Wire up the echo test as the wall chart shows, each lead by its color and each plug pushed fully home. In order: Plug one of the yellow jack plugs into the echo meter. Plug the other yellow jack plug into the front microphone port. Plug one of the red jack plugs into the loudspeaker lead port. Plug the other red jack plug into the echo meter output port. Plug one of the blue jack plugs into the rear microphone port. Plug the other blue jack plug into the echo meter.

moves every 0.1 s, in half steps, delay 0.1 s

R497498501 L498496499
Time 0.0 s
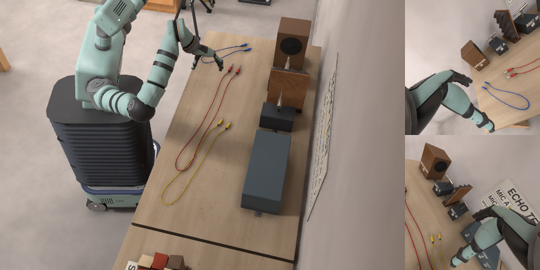C552 R502759536500600500600500499080t513490603i518589604m503590605e445758485 L497774655500600500400500501081t513510603i518411604m503410605e440769710

B501499497
B503497487
B505495475
R500498493 L499498494 B507492463
B510490453
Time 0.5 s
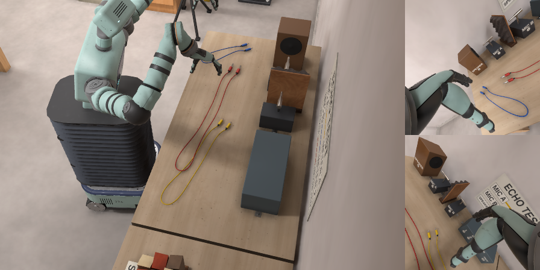C552 R500759528500600500600500494080t513490603i518589604m503590605e442758481 L501774647500600500400500506081t513510603i518411604m503410605e446769705

B512488443
B513486435
B514484430
B515484427
B515484425
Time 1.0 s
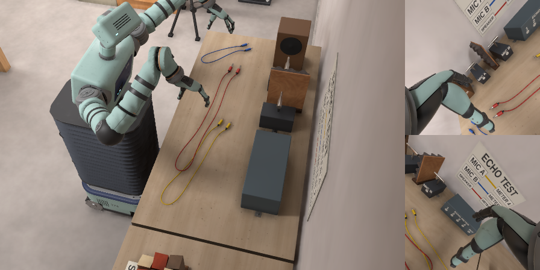C552 R490759495500600500596500473080t513490603i518589604m503590605e422758460 L516775611500600500404500527081t513510603i518411604m503410605e475769679

B515484426
B515484430
B513485435
B512487442
B510490452
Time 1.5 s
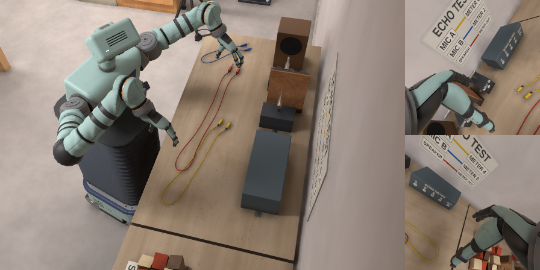C552 R464759454500600500584500446080t513490603i518589604m503590605e391758442 L523774557500600500416500554081t513510603i518411604m503410605e502769638

B508492462
B505494473
B503497486
hold
hold
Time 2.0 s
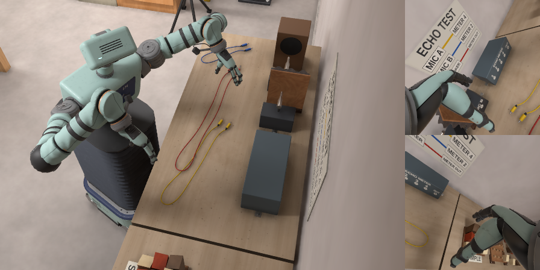C552 R451759441500600500578500437080t513490603i518589604m503590605e375758437 L521774538500600500422500563081t513510603i518411604m503410605e511769617

hold
hold
hold
hold
hold
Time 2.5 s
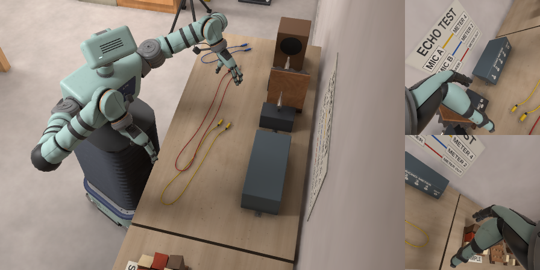C552 R452759442500600500578500437080t513490603i518589604m503590605e375758437 L521774538500600500422500563081t513510603i518411604m503410605e511769616

hold
hold
Li499500500m500506500
Li498500500m500528495
Li496500500m501547477
Li496500500m501543464
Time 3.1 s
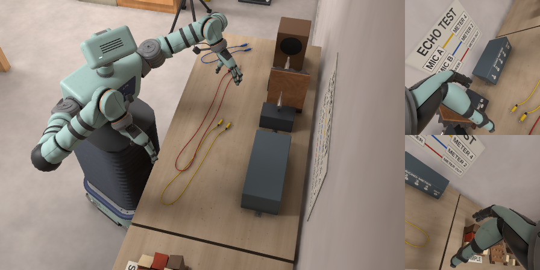C552 R452759442500600500578500437080t513490603i518589604m503590605e376758437 L521774539500600500422500563081t513510603i517411604m503420605e511769617

Lm503524467
Lm502508481
hold
Lm500501495
L497502501t500498501i500503501m500500496
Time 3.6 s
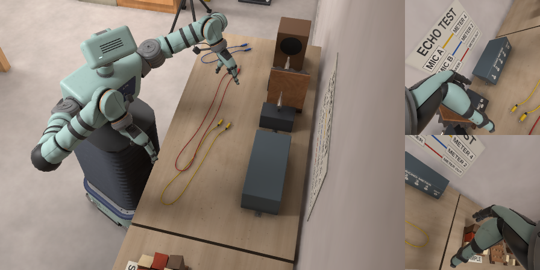C552 R452759442500600500578500437080t513490603i518589604m503590605e376758437 L521774539500600500422500563060t513511603i513412604m505463567e511769617

L498528499505498496500t500492501i500508499
L500560496510496492500t500490498i500512493
L503584492511494490500t500488494i500512489
L503596492512494489500i500510488
L501600491515494488500i500510492
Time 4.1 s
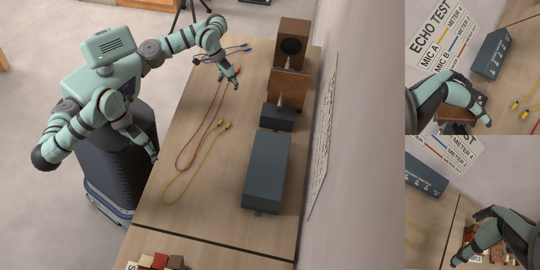C552 R452759442500600500578500437080t513490603i518589604m503590605e376758437 L522784538504600505421500561047t512504603i513424601m505463563e512773617

L501600491515494488500t497502492i501510496e516548475
L501600491515494488500t499504490i501509499e516552470
L501602491515494488500t499501488i501505500
L503602492515494488500t499494492i500505500
L503596492512492489500t500490495i500503500
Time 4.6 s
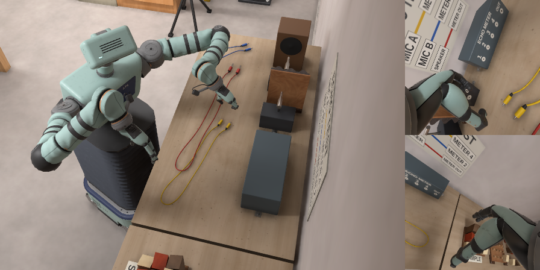C552 R452759442500600500578500437080t513490603i518589604m503590605e376758437 L523816535515597520417502556029t513493596i514440591m505463563e515785611

L500582493511494490500t501490497
L499566494510496492500t501495499
L498536499
L499508502501500498500t500498500
Lt500496500
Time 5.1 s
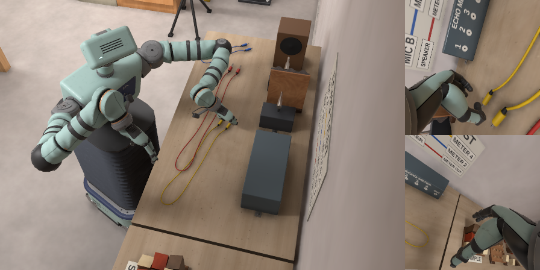C552 R452759442500600500578500437080t513490603i518589604m503590605e376758437 L524836534522593530415503552017t514483591i514443591m505463563e517795605

Lt500499500i500502500
Lt500494498i501506498m500500498
Lt500499500i500501500m500500499
L497494501t500499500i499498500m500500501
Li499496501m500500501
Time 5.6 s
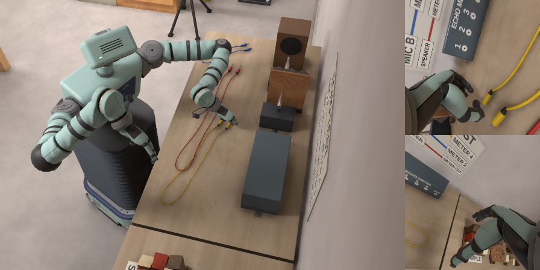C552 R452759442500600500578500437080t513490603i518589604m503590605e376758437 L524837534522593530415503552010t514478590i515446591m505463561e517795605

hold
hold
L497512501
L497526501
L497530501500498500500
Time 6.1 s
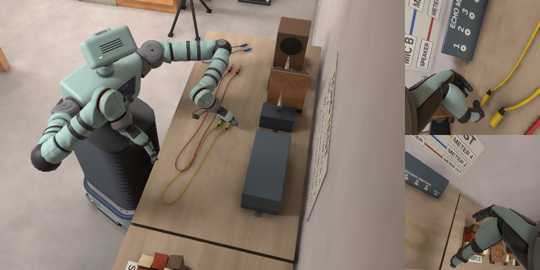C552 R452759442500600500578500437080t513490603i518589604m503590605e376758437 L524837534522593530415503552013t514479590i514443591m505463562e517796604

L497528501
L497520501
L497514501
L499508502
L498506503
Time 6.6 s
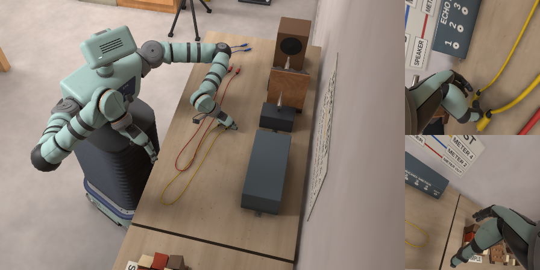C552 R452759442500600500578500437080t513490603i518589604m503590605e375758437 L524844533522593531414503551012t513478590i514443591m505463562e517800604

Lt502501501
L500504504499500497500t503502501
hold
Lt504502501
L498500503503500507500
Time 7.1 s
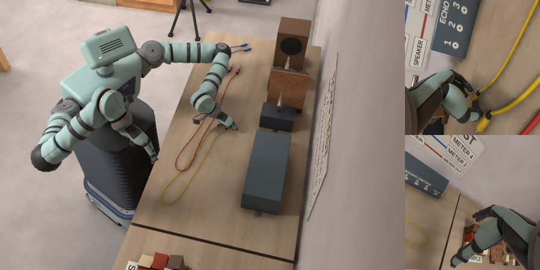C552 R452759442500600500578500437080t513490603i518589604m503590605e376758437 L524844533522593531414503551012t513477590i514443591m505463562e517800603

L499494502507500511500t501501500
L499494502507500511500
L497496501505500508500t499500500
L498496499502500504500
hold
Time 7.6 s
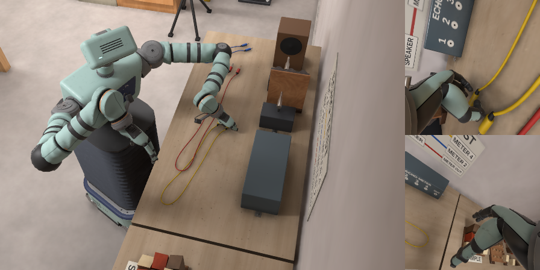C552 R452759442500600500578500437080t513490603i518589604m503590605e376758437 L524845533514592536414493551013t515479591i514443591m505463562e517799603

L499498502
hold
L499498502498500499500
L496498502493500489500
L495498504488500481500
L496498502491500487500
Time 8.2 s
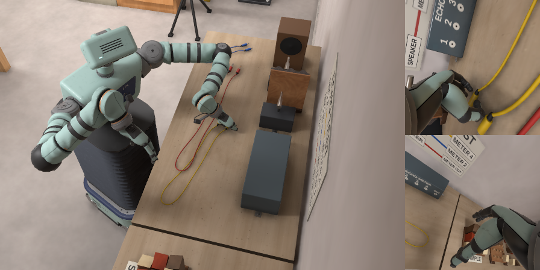C552 R452759442500600500578500437080t513490603i518589604m503590605e376758437 L524845533517593534414497551013t515479591i514443591m505463562e517799603

hold
Lt499500500
hold
Lt500497500i500503500
L499498502t501495500i501505500
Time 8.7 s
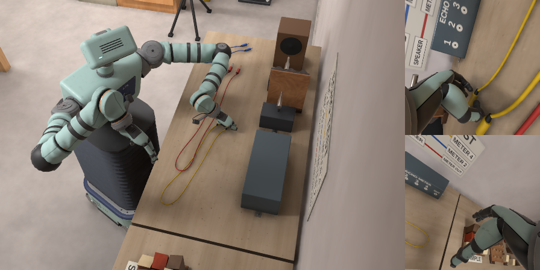C552 R452759442500600500578500437080t513490603i518589604m503590605e376758437 L524845533522593530414504551013t514479591i514443591m505463562e517800604

hold
Li501505500
Li500505500
Lt500499500i500505500
Lt500498500i500505500
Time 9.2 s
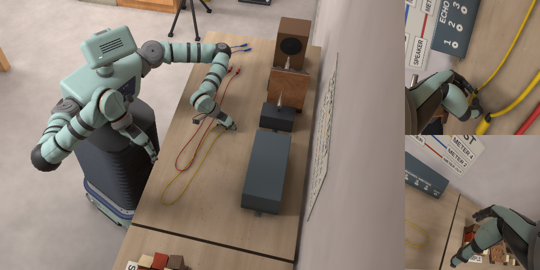C552 R452759442500600500578500437080t513490603i518589604m503590605e376758437 L524845533522593530414504551004t515474591i515450592m505463562e517800604

Lt500497500i500503500
Lt500500499i500501499
Lt501497498i501504498m500500498
Lt501495497i502506496m500500497
Li501506497
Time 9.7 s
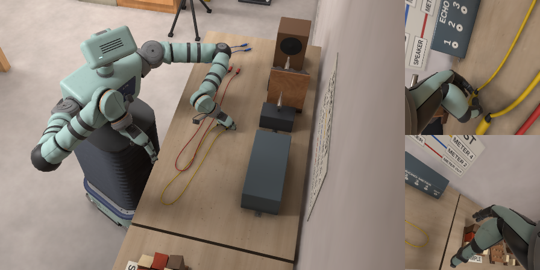C552 R452759442500600500578500437080t513490603i518589604m503590605e376758437 L524845533522593530414504551003t515473590i516452591m505463561e517800604

L497494501501502498500i500505498m500500497
L497474501501506498500t500498499i500503499
L497448501500512500500m500500497
L497428493500520500500
L496418481500526500500m500500498
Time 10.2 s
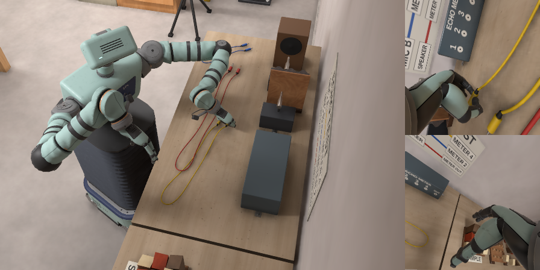C552 R452759442500600500578500437080t513490603i518589604m503590605e376758437 L524838533524593529418504557003t515473590i516453592m505463557e517797605

L492434460502532501500e503494481
L491458440502536501500
L490480425502536501500t500496499i500504498
L489492420500536500500m500499499
L488496417498536499500t501495499i501505498m500499498
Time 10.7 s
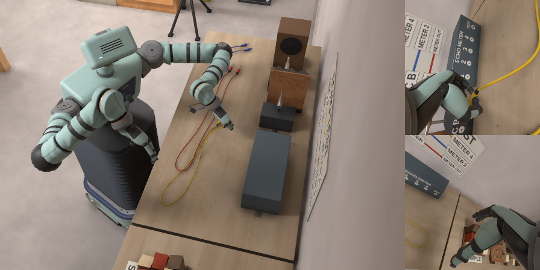C552 R452759442500600500578500437080t513490603i518589604m503590605e376758437 L523826520531592523437502578002t515473590i516453591m506463556e517796599

L488498417500536500500t501494498i501506497
L487498416500538500500m500500498
L488498417498538499500t500493497
L488498417498536499500t501493497i502507496
L490498418500536500500
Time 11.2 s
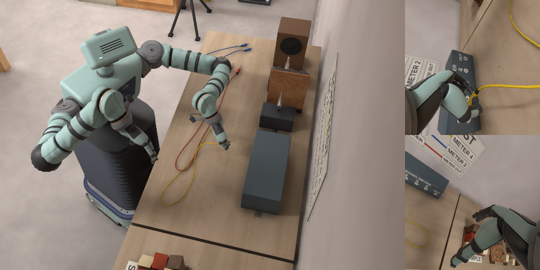C552 R452759442500600500578500437080t513490603i518589604m503590605e376758437 L519825494537592510471501596002t515472590i515453592m506463553e516802583

L490498418499538502500
L492500419497538501500
L501508423498536499500
L515518431498536499500
L531530446498532499500
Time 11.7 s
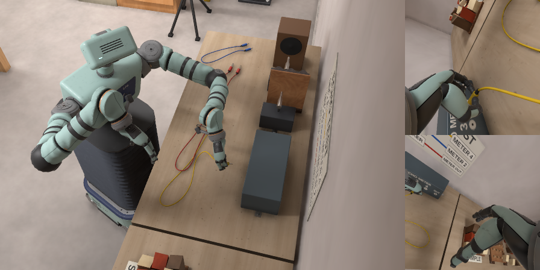C552 R451759442500600500578500437080t513490603i518589604m503590605e375758437 L519827470538593498506500600002t515472590i517453592m506463553e511804566

L544536464498526499500
L541532481498518499500
L529524492498512499500
L516512501
hold
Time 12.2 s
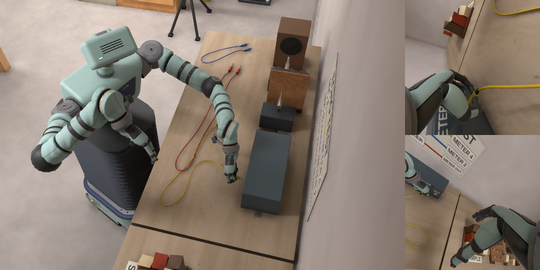C552 R452759441500600500578500437080t513490603i518589604m503590605e375758437 L528835462537593491525500597002t515472590i517453592m506463553e506807559

Lt501494498i499507496
Lt501497499i499505497
Li499504498m500500501
Lt501497499m500500502
hold
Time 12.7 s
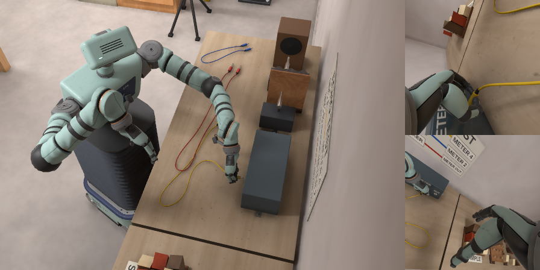C552 R451759442500600500578500437080t513490603i518589604m503590605e375758437 L528835462537592490525500597002t515473590i515453592m506463553e506808559

hold
L498496503
hold
hold
L502498501501502503500
L506498499
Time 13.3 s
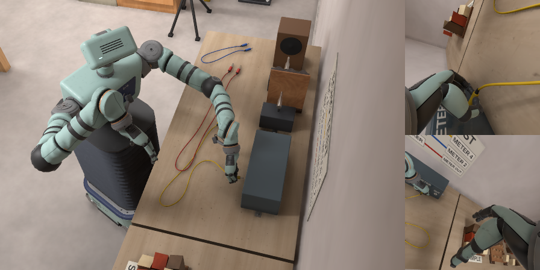C552 R452759442500600500578500437080t513490603i518589604m503590605e375758437 L528835462537593490525500597003t516473590i515453592m506463555e506808559

L508496498501502503500
L510496499
L509498501
L507496500
L504496500
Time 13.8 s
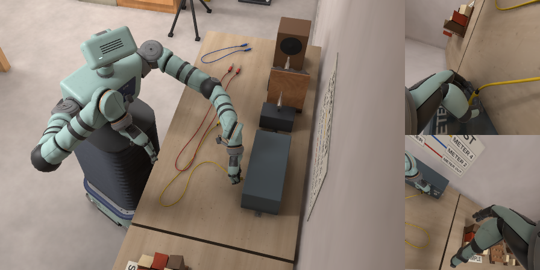C552 R452759442500600500578500437080t513490603i518589604m503590605e375758437 L531836461535593491527500596003t516473590i515453592m506463555e505807557

hold
Lt500495499i501504498
Lt500495498i501505497
Lt500493497i502507496
Lt500487494i502512493
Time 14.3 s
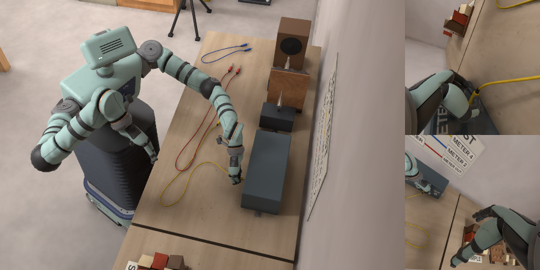C552 R451759441500600500578500437080t513490603i518589604m503590605e375758437 L531835461535593491526500596002t516473591i516453592m506463555e505807556

Lt501481490i503517488
L502496504500502500500t502480489i503518487m500500499
L505496503499506497500i503518486
L507496504499506497500m500500498
L507496504498506499500
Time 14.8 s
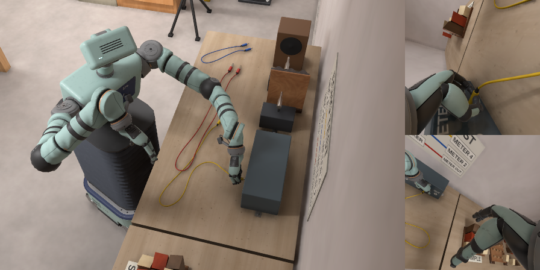C552 R451759441500600500578500437080t513490603i518589604m503590605e375758437 L532835461535593490529500596001t517472590i516453592m506463554e505807556

L510496504500506500500
L508496505500506500500
L508496505498504499500
L511498505500504500500
L512498503
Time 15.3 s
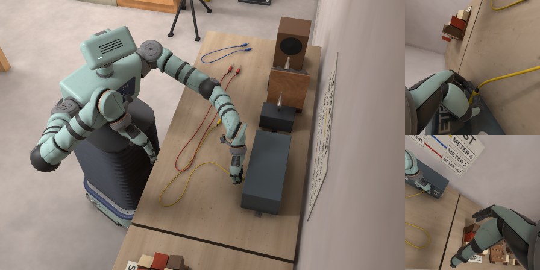C552 R451759441500600500578500437080t513490603i518589604m503590605e375758437 L533835461535593487534500594001t518471590i516453592m506463553e505807556

L514498504500502500500
L514498504
L516498505t498482489i504519486
L517498503
L517500503
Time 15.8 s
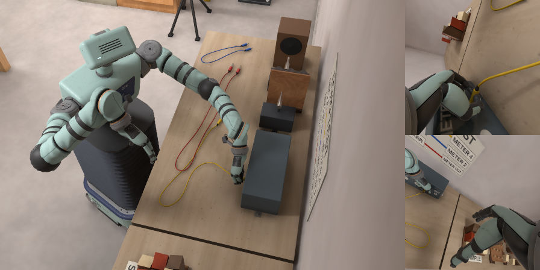C552 R451759442500600500578500437080t513490603i518589604m503590605e376758437 L534835460535593487536500593000t520471590i516453592m506463553e504806554

L516500505
hold
hold
L515500507
L512500507
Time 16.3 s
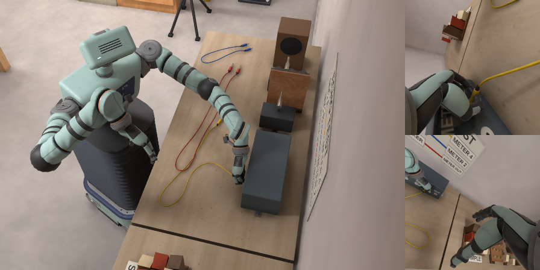C552 R451759441500600500578500437080t513490603i518589604m503590605e376758437 L535835460535593487536500593000t520471590i516453592m506463553e504805554

hold
L514500509
L515500507
L517500506
hold
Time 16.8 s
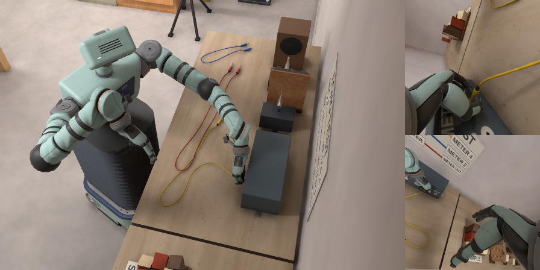C552 R451759441500600500578500437080t513490603i518589604m503590605e376758437 L535835460535593487536500593000t520471590i516453592m506463553e504805554

hold
hold
L512500507t499490495i502511494
L509500508t499500500i500501500
L508500510t500501500i500499500
L504500509t500502500i501499500
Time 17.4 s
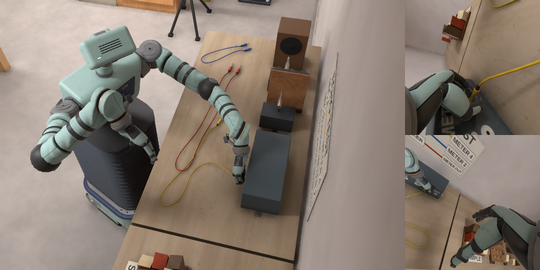C552 R451759441500600500578500437080t513490603i518589604m503590605e376758437 L535835460535593486536500593001t520471590i515452592m506463553e504805554

L497500508t500503500i501499499
L493496507500498500500t500503500i500499499
L479482511500494500500t498508501i499492499m500501504
L464466513500488500500t496505501i498492499m500501506
L450452516498480499500t496503501i499494499m500501507
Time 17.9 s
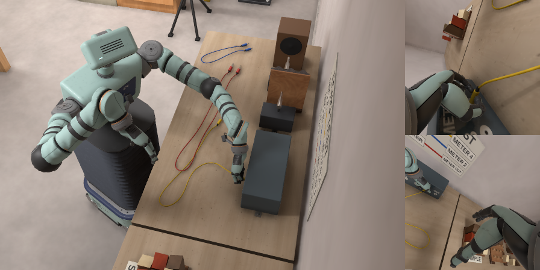C552 R452759441500600500578500437080t513490603i518589604m503590605e376758437 L533833462535593488532500595010t519477590i515445592m506463555e505806556

L440448517497474501500t496501500i499499500m500500505
L436456516499470502500i500501500m500500504
L433466517500470500500
L436474516500468500500i500501500
L437482514499468502500
